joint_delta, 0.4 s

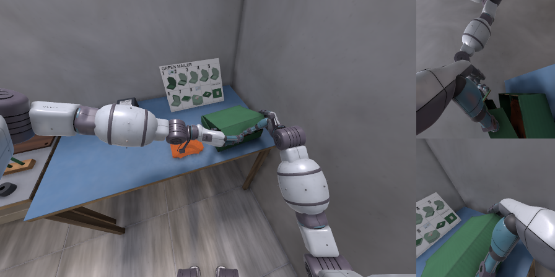R joints 26 20 -2 120 14 -61 75, 729 -238 946, 54 58 -60, 74 -68 1, 119, tips 10 -32 142, 33 146 146, 8 131 154. L joints 104 41 -116 111 56 13 -48, 636 -91 947, 67 -60 -45, 57 79 -21, 119, tips 21 13 151, 30 -129 154, 6 -130 154. Torso joints 494. Base. Head 0 50. Camera 183 0 1456, 64 0 -77, 0 -100 0

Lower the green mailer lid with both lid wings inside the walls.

R493477493504444506510499t500502501i498498501m493489502 L505493489493493514508488t501496501i500499500m500500500 B500500500
